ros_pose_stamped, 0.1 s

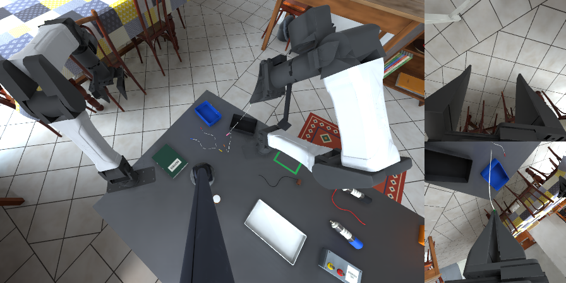R 158 -216 241, 47 42 -78, -11 90 42, 2. L 399 297 116, -3 -5 -100, 5 100 -5, 75. Camera -104 -14 621, 38 -9 -92, -24 -97 0
right_pose: {position: {x: 0.1584, y: -0.2165, z: 0.2414}, orientation: {x: -0.001, y: 0.943, z: 0.223, w: 0.247}}
right_gripper: {position: 0.0016}
left_pose: {position: {x: 0.3991, y: 0.2968, z: 0.1163}, orientation: {x: -0.025, y: -0.999, z: 0.023, w: 0.015}}
left_gripper: {position: 0.0750}

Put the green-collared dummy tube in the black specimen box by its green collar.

right_pose: {position: {x: 0.1612, y: -0.2302, z: 0.2306}, orientation: {x: 0.009, y: 0.948, z: 0.192, w: 0.253}}
right_gripper: {position: 0.0000}
left_pose: {position: {x: 0.3990, y: 0.2966, z: 0.1163}, orientation: {x: -0.026, y: -0.999, z: 0.023, w: 0.015}}
